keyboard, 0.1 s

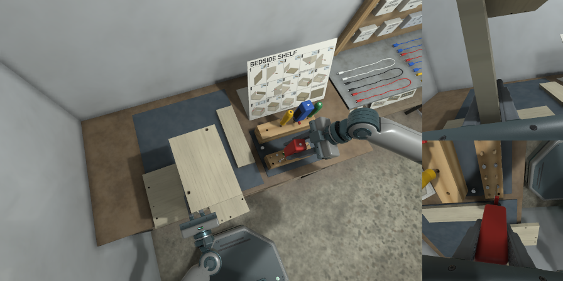R 296 751 238, -48 88 -2, 6 1 -100, 42. L -82 779 112, -32 0 95, 95 1 32, 18. Base. Camera 1810, 0 94 35, 100 0 0

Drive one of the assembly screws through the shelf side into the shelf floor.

R> r5 x10 L> x18
